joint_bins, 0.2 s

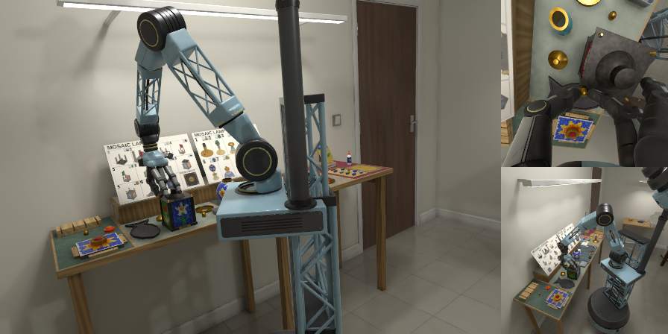R joints -6 27 -46 121 26 47 164, 495 -270 155, -6 5 -100, -76 65 8, 11, tips 0 -19 176, 30 104 172, 0 15 177, -30 103 172. Torso joints 521. Base. Camera 20 1085 502, 5 -98 -20, -100 -4 -9

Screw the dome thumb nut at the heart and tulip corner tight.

132 125 136 128 120 125 106 0 128 127 129 128 127 129 128 130 129 128 128 128 128 128 128 128
